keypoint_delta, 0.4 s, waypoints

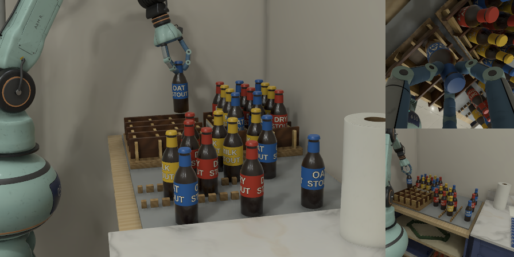R -52 256 1778, 32 94 -9, 49 -24 -84, 20, tips 0 -18 145, 15 8 145, -16 9 145. Base. Camera 511, -1 25 97, 100 3 0

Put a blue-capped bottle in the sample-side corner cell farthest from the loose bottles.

R502525501498499494493501501t500529481i468479473m536481470 B500500500
